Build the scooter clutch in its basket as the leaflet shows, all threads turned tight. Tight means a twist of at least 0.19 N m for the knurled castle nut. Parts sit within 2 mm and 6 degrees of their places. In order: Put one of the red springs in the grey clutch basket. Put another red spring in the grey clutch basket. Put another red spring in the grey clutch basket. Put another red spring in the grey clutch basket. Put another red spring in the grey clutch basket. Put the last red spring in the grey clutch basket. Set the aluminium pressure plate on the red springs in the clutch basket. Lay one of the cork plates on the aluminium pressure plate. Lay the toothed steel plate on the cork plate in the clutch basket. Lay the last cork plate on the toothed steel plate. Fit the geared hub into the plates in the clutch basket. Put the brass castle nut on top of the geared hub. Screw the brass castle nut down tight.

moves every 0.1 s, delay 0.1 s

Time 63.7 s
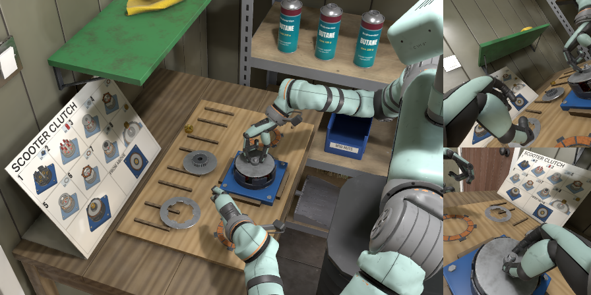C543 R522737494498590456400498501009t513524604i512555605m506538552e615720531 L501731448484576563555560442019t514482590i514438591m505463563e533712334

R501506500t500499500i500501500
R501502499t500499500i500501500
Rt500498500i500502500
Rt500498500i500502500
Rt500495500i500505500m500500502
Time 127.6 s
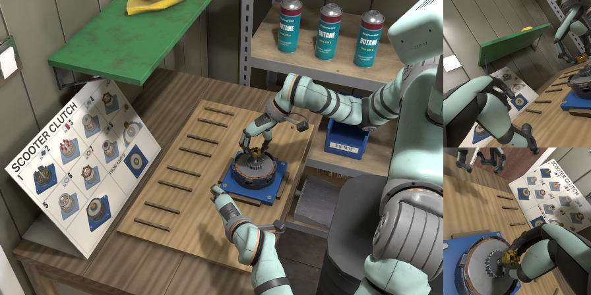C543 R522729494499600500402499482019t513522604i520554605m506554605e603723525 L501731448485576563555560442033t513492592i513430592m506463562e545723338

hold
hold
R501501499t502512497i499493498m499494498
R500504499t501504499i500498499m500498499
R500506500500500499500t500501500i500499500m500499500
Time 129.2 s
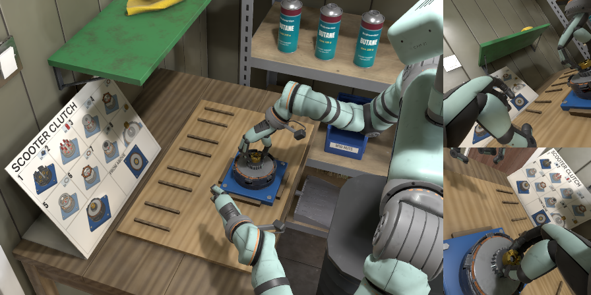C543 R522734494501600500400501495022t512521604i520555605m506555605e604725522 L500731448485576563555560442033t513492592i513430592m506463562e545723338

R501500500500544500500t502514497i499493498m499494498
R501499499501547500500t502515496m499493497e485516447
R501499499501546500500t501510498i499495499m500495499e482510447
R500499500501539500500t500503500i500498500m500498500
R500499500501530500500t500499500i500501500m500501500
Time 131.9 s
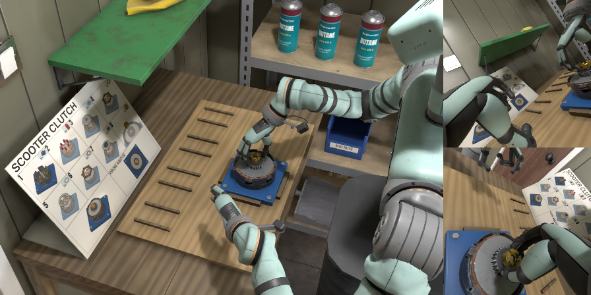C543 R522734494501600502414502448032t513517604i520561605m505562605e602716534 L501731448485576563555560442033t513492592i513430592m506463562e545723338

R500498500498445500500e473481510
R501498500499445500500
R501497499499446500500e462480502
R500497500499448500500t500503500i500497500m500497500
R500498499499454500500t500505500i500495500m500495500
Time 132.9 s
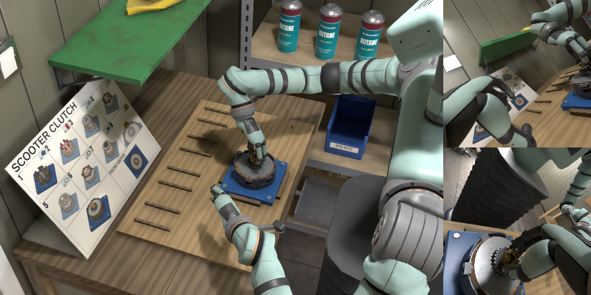C543 R522733494500600500543500410023t513522604i520557605m505557605e577700536 L500731448485576563555560442033t513492592i513430592m506463562e545723338

R501499500500514499500e509508499
R501498500501529499500t501514496i499492498m500493497
R501498499501541500500m500493498
R501499499501550501500e537522501
R501499500500553501500
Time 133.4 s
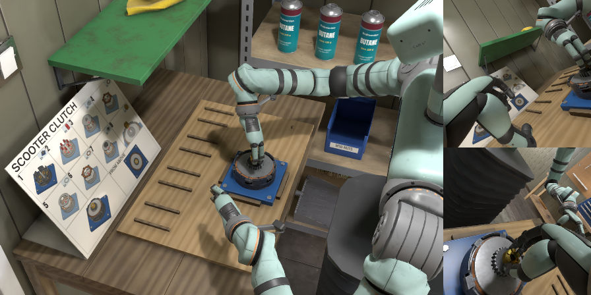C543 R522734494501600500505500400020t512524604i520556605m505556604e585705537 L500731448485576563555560442033t513492592i513430592m506463562e545723338

R501499500500554501500e535520496
R500499499501554500500
R500499499500553500500t502512496m500494498e522517488
R500499500500554500500t503512497i499494499e514520481
R500499500501554500500i499495499m500496499
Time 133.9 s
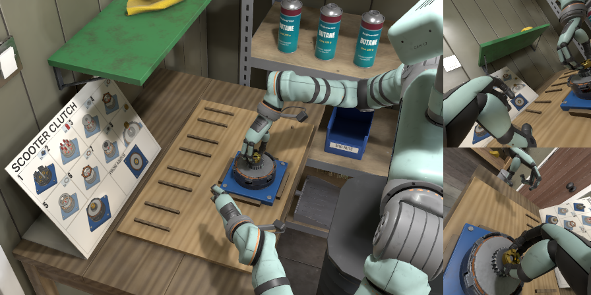C543 R522734494501600500417501444020t512523604i520556605m505556605e603715534 L501731448485576563555560442033t513492592i513430592m506463562e545723338

R500499499501554500500t502511497e494523468
R500499499501554500500
R499499500502555500500t502510498i499496499m500497499e482529438
R499499500502553500500t501508498i499497499m500498499
R500499499502546499500t501504499i500499500m500500499
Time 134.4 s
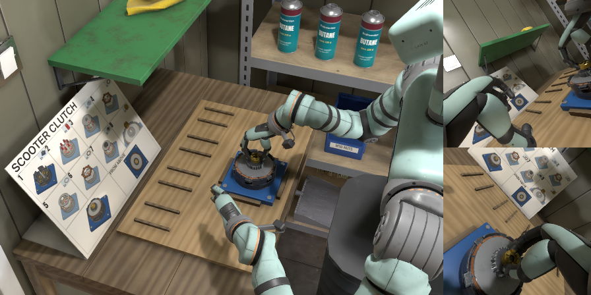C543 R522734494500600499410501543021t513522604i520555605m505555605e600729513 L501731448484576563555560442033t513492592i513430592m506463562e545723338

R500499499502536499500t500501499i500501500m500501500
R500499499501519499500t501500500i500502500m500502500
R501499500501506499500t501499500i500503500m500503501
Rt501498500i500504500m500503500
Rt501497500i500504500m500504500
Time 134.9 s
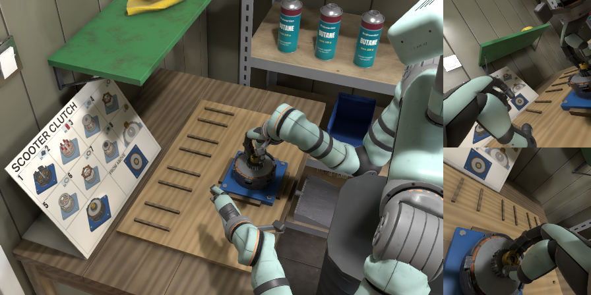C543 R522734494501600500445501584025t512520604i520557605m505557605e594733487 L500731448485576563555560442033t513492592i513430592m506463562e545723338

R501499499500499500500
R500499499500489500500e503500520
R500499500500476500500i500501500
R501499501499462500500
R501499501499451500500m500501500e517477582
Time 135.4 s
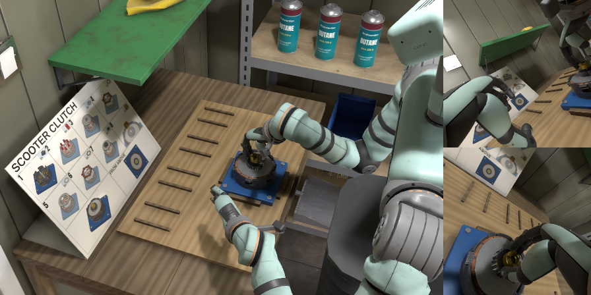C543 R522734493501600500431500573031t513517604i520561605m505561605e596733496 L500731447485576563555560442033t513492592i513430592m506463562e545723338

R502499501499447500500i500501500
R502498501499446500500
R501497500498445500500e512470546
R501498500498445500500
R500498500498445501500e495478523
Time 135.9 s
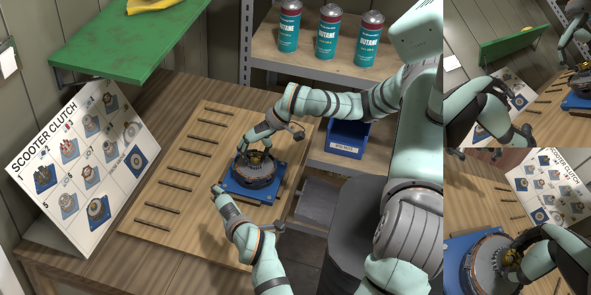C543 R522734494501600501401501483032t513517604i520562605m505562605e603718531 L501731448485576563555560442033t513492592i513430592m506463562e545723338

R500497500498445501500e485482514
R500497500499446500500
R500498500499446500500e467482504
R500498500499445500500
R500497499499446500500t500501500
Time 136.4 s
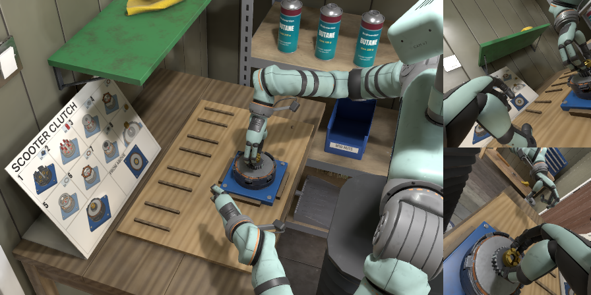C543 R522734494501600500464501407032t513517604i520562605m505562605e594707539 L500731448484576563555560442033t513492592i513430592m506463562e545723338

R500497499499452500500t500505500i500496500m500496500e462483494
R500498499499461500500
R501498499500476500500i500496500
R501498500501491500500t500501500
Rt500504499m500499500
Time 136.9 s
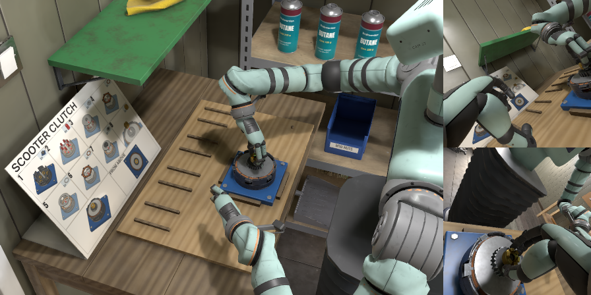C543 R522734494500600499542499409025t513521604i520558605m505558605e577699537 L500731448485576563555560442033t513492592i513430592m506463562e545723338

Rt501510498i499496499m500496499
R501499500500510500500t501515496i499493498m500494498
R501499499500524500500m500494498
R502499499500538500500t502514496i499492498m500493498e529517505
R502499499500548500500
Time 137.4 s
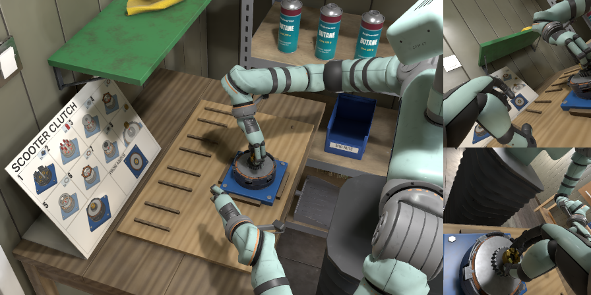C543 R522734494501600500527500404020t512524604i520557605m506557604e580700538 L500731448485576563555560442033t513492592i513430592m506463562e545723338

R501499499500553500500i499493499e539519502
R501499499500554500500m499494498
R501499499501554500500e532516497
R500499499501554500500
R500499499500555501500t503513497i499494499m500495499e516518487
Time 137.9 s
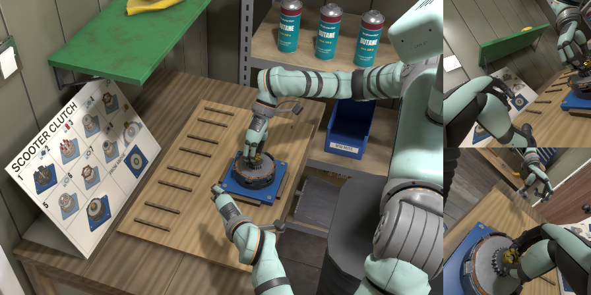C543 R522734494501600500435501424020t512524604i520556605m505556604e600710539 L501731448485576563555560442033t513492592i513430592m506463562e545723338

R500499499500555501500t502512497i499495499m500496499
R500499498501554500500t502511497m500497499e496524472
R500499498501555500500t502510497i499496499m500498499
R499499499501555500500t502509498i499497499e482533445
R499499499501555500500t502508498i500498499m500499499
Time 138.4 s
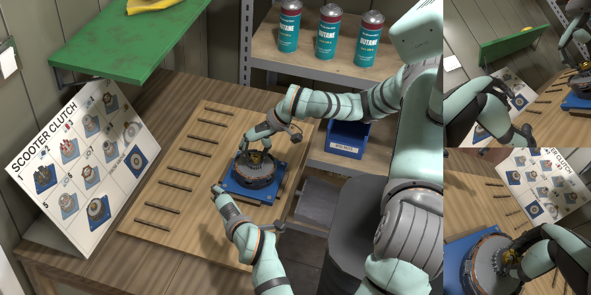C543 R522734494501600499401501517021t512523604i520556605m505556604e602721527 L501731448484576563555560442033t513492592i513430592m506463562e545723338

R500499499502548500500t501504499i500499500m500499500
R500499499502539500500t500501500i500501500m500501500
R500499499502525499500t501500500i500502500m500501500
R501499499501510499500t501500500i500503500m500502500
Rt501499500i500503500m500503500
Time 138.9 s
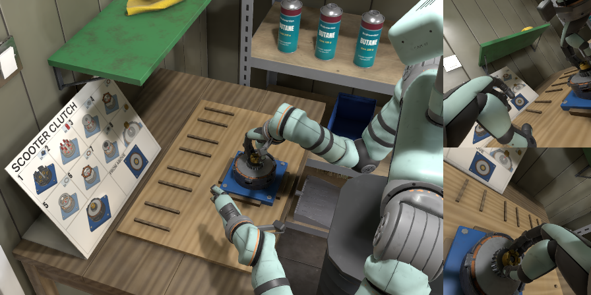C543 R522734494501600499443501582024t511520604i520556605m505557604e594733492 L500731448485576563555560442033t513492592i513430592m506463562e545723338

R501499500501500500500t501497499i500504500m500504500
Rt501497500m500503500
R501498500m500501500
R501498500500490500500m500501500
R501498500500476501500e508494547
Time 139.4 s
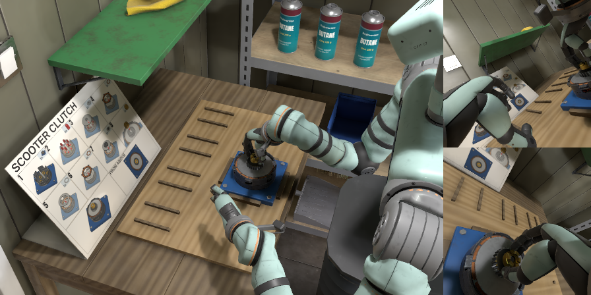C543 R522734494501600500445501583031t512518604i520561605m505560604e593733491 L500731448485576563555560442033t513492592i513430592m506463562e545723338

R501499501499462501500m500501501
R501499502499452500500
R502498502499447499500
R502498500498445499500
R501498499498445500500
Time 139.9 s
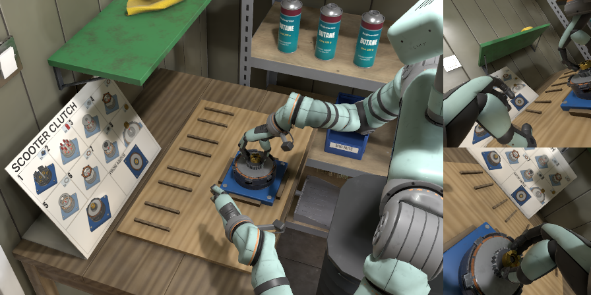C543 R522734494501600501401501514032t512517604i520561605m505561605e602717532 L501731448485576563555560442033t513492592i513430592m506463562e545723338

R501498500498445501500e507474528
R500497500498446501500
R500497500498446501500e486481513
R500498501498445500500
R500498500499445500500e468486500
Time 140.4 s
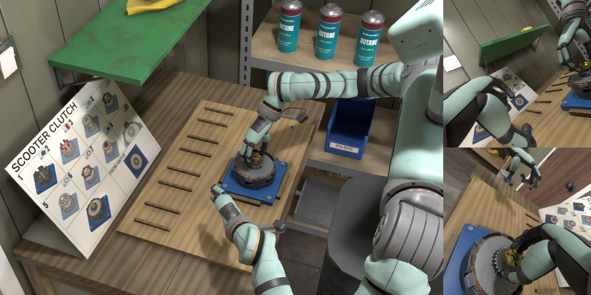C543 R522734494501600500437501422032t512517604i520561605m505561605e598705542 L501731448484576563555560442033t513492592i513430592m506463562e545723338

R500498499499446500500
R500498498499446500500t501501500m500499500
R500498499499452500500t501505500i500496500m500495500
R500497500499461500500
R501498500500475500500t500505500m500495500
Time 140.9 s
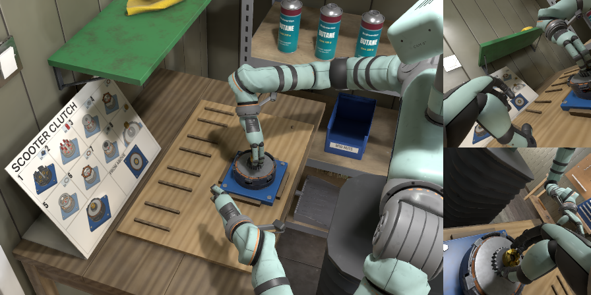C543 R522734494501600499529499404028t513519604i520560605m505559605e578697539 L500731448485576563555560442033t513492592i513430592m506463562e545723338

Rt499500500i500501500m500499500
Rt500504499i500499500m500498499
Rt501510497i499496499m500496498
R501498500500510500500t501512497i499495499m500495498e507507500
R501498500500524500500t501506499i500497500m500497499
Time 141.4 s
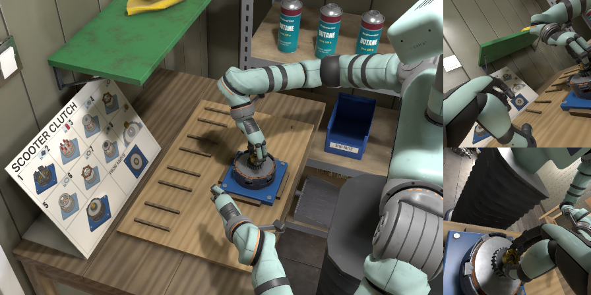C543 R522734494501600499543499410022t513523604i520558605m505556605e576696539 L501731448485576563555560442033t513492592i513430592m506463562e545723338

R501499500501538500500t501507498i500497499m500496498
R501499499501548500500
R501499499500553500500t501510498i499495499m500494498e539516506
R501498500500554500500t501511497i499495499
R501498500501554500500t501513496i499494499m500493498e532513500
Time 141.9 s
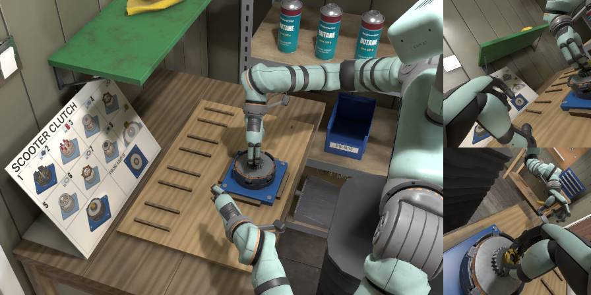C543 R522734494501600500471500404021t513523604i520557605m505556604e593703542 L501731448485576563555560442033t513492592i513430592m506463562e545723338

R501499499501553500500t501514496i499493499
R500499499500554500500e515517490
R500499499501554501500i499494499
R500499499501554500500t502513497i499495499e494525475
R500499499501554500500t502511497i499496499m500495499
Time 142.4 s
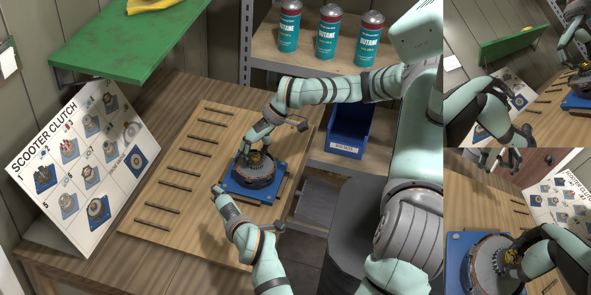C543 R522734494501600499401501486020t512523604i520556605m505555605e603714536 L501731448484576563555560442033t513492592i513430592m506463562e545723338

R500499499502555500500t502510498i499497499m500496499e479534451
R499499499502555499500t502509498m500497499
R499499499502548499500t501504499i500499499m500499499
R500499499502539499500t500501500i500501500m500501500
R501499499502524499500t501500500i500502501
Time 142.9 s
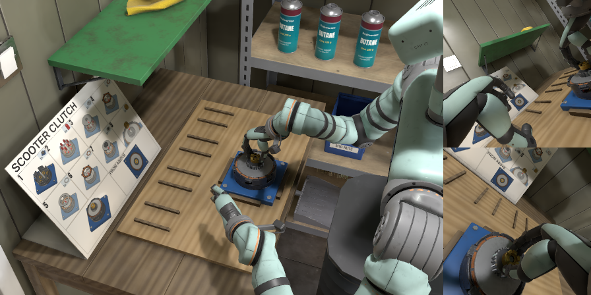C543 R522734494500600498428501569021t512521604i520556605m506555605e595729509 L501731448485576563555560442033t513492592i513430592m506463562e545723338

R501499499502509499500t501500500i500503501m500502500
Rt501499500m500502500
Rt501497500i500504500m500504500
Rt501497500i500503500
R501499499500497500500
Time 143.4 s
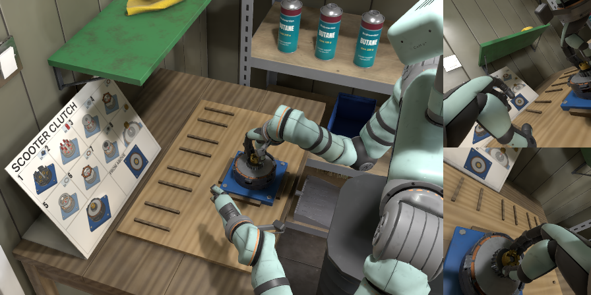C543 R522734494500600500445500583027t511519605i520559606m506558605e593732495 L500731448485576563555560442033t513492592i513430592m506463562e545723338

R500499499500486500500
R500498500500472500500m500501500
R501499501499459500500
R502499502499450500500m500501500
R502499501499446500500
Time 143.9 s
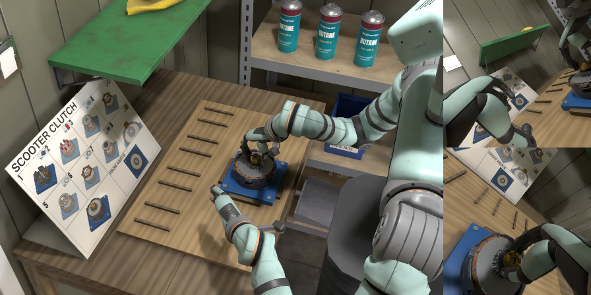C543 R522734494501600501412500547031t512517605i520561606m506561605e598721526 L500731448485576563555560442033t513492592i513430592m506463562e545723338

R501498500498445500500
R501497500498445500500
R500497500499445500500e505473524
R500498500499445500500
R500498500498445501500e484483509
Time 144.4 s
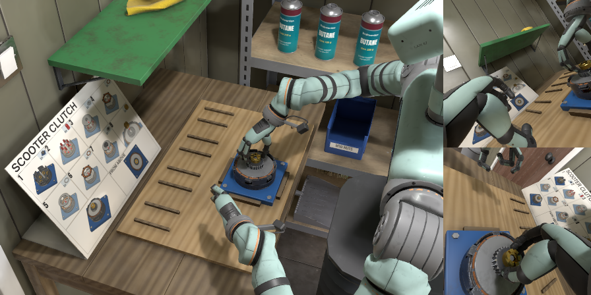C543 R522734494501600501410501457032t512517605i520561606m506561605e602706543 L501731448484576563555560442033t513492592i513430592m506463562e545723338

R500498500498446501500
R500498500499446500500e467490496
R500497499499446500500
R500497498499447500500t501503500i500496500m500497500
R500498499499454500500t501506500i500494500m500495500
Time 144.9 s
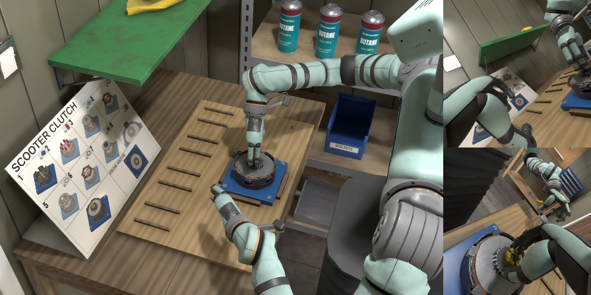C543 R522734494500600500490500401032t512517605i520561606m506561605e589698544 L500731448484576563555560442033t513492592i513430592m506463562e545723338

R501498500500464500500
R501498500500480500500t500502500i500499500m499500500
R501498500500493500500t500505499i500497499m500499499
Rt500508497i499495498m500497498
R501499500500503500500t500504499i500497499m500499500
